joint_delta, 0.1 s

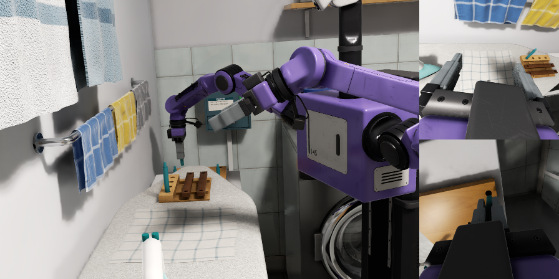R joints 133 49 -46 54 32 -75 -23, 337 -765 88, 0 0 -100, -40 -92 0, 13. L joints 162 73 51 124 -60 -53 32, 500 190 420, 72 -51 -47, -57 -82 0, 94. Torso joints 639. Base. Camera 852 1120 612, -32 -92 -23, -94 34 -7

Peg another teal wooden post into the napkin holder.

R484507513497498512495487 B500500500
